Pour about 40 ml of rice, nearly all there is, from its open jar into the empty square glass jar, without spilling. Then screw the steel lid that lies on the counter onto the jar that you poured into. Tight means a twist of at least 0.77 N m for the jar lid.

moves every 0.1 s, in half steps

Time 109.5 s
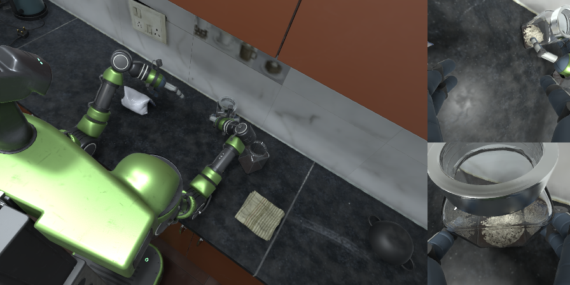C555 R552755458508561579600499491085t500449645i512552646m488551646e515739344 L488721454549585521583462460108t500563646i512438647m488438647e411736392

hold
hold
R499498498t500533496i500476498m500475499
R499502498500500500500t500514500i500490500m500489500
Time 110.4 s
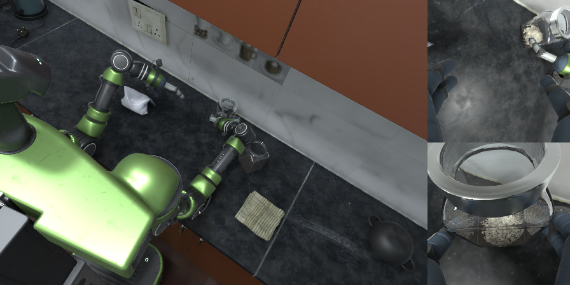C555 R552756458508561579600499491092t500446645i512555646m488555646e515739344 L488721454549585521583462460108t500563646i512438647m488438647e411736392

R497492490t500483500i500517500m500515500
R496482478t500485500i500514500m500514501
R496474465i500508500
R495464454
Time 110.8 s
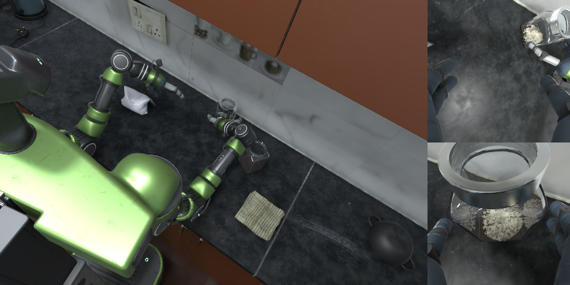C555 R552753454508561579600499491125t500428645i512571646m488571646e514740342 L488721454549585521583462460108t500563646i512438647m488438647e411736392

R495456444
R492450438
R493444432
R492440428
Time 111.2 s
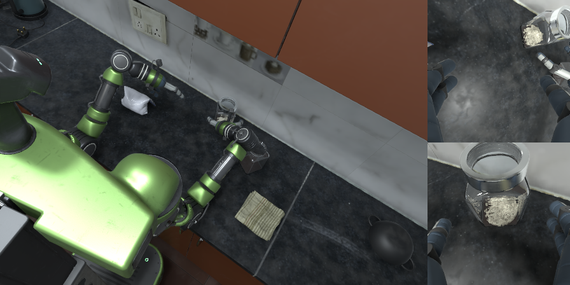C555 R551745444508561579600499491126t500428645i512571646m488571647e512743338 L488721454549585521583462460108t500563646i512438647m488438647e411736392

R492434428
R492438430
R494442439
R493456452
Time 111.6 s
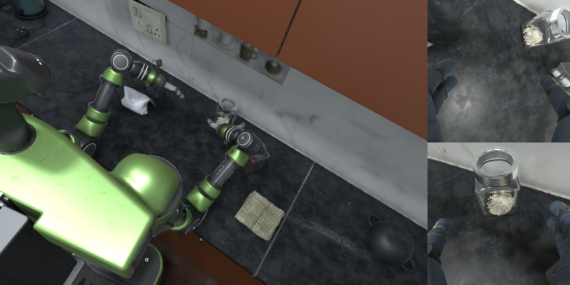C555 R550735433508561579600499491126t500428645i512571646m488571647e512744334 L488721454549585521583462460108t500563646i512438647m488438647e411736392

R494468466
R495482481
R498490491
hold
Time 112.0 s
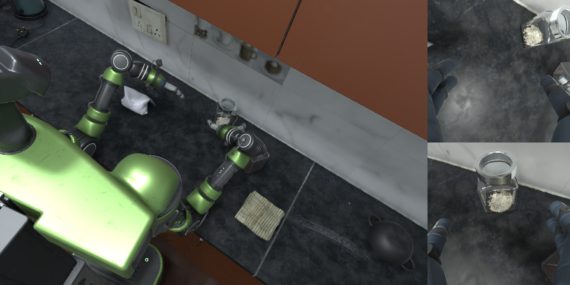C555 R550733430508561579600499491126t500428645i512571646m488571647e512744332 L488721454549585521583462460108t500563646i512438647m488438647e411736392

hold
hold
hold
hold
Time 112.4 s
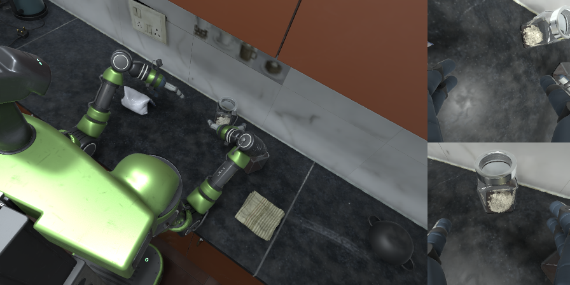C555 R550733430508561579600499491126t500428645i512571646m488571647e512744332 L488721454549585521583462460108t500563646i512438647m488438647e411736392

hold
hold
hold
hold
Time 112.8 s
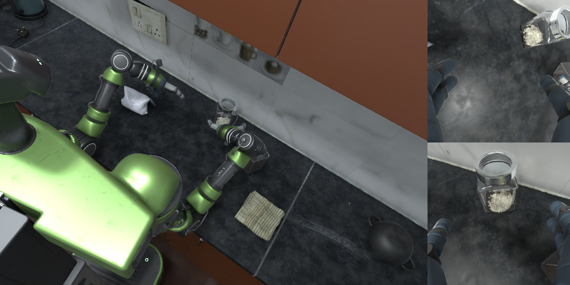C555 R550733430508561579600499491126t500428645i512571646m488571647e512744332 L488721454549585521583462460108t500563646i512438647m488438647e411736392

done
